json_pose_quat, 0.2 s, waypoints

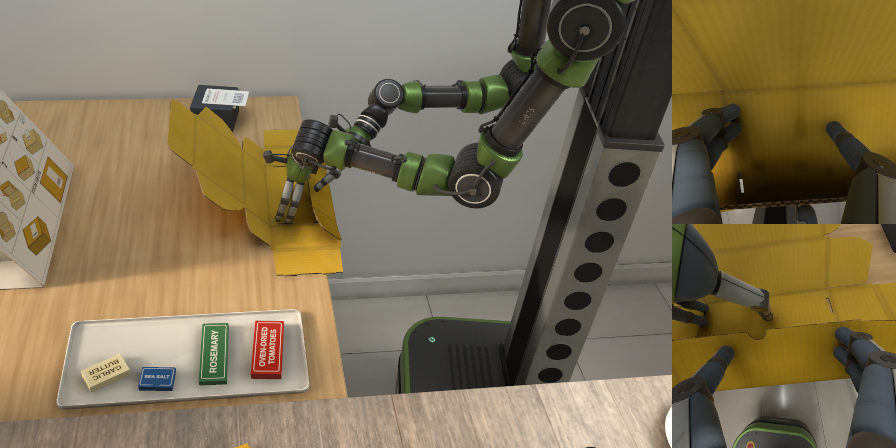R 517 -65 52, 72 10 -69, 14 -99 0, 111, tips 0 -65 145, 12 63 147, -12 63 146. L 584 27 20, 26 1 -96, 1 -100 -1, 95, tips 0 57 146, 12 -55 147, -12 -55 147. Base. Camera 462 1388 1096, 0 -77 -64, -100 -4 5
{"right": {"position": [0.517, -0.065, 0.052], "rotation": [0.029, -0.917, -0.064, -0.393], "gripper": 0.111, "thumb": [0.000, -0.065, 0.145], "index": [0.012, 0.063, 0.147], "middle": [-0.012, 0.063, 0.146]}, "left": {"position": [0.584, 0.027, 0.020], "rotation": [0.005, -0.991, -0.007, -0.134], "gripper": 0.095, "thumb": [0.000, 0.057, 0.146], "index": [0.012, -0.055, 0.147], "middle": [-0.012, -0.055, 0.147]}, "base": [0.000, 0.000, 0.000]}

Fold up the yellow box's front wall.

{"right": {"position": [0.510, -0.067, 0.054], "rotation": [0.031, -0.904, -0.063, -0.422], "gripper": 0.109, "thumb": [0.000, -0.063, 0.146]}, "left": {"position": [0.581, 0.028, 0.009], "rotation": [0.016, -0.992, -0.001, -0.127], "index": [0.012, -0.055, 0.146], "middle": [-0.012, -0.055, 0.146]}}
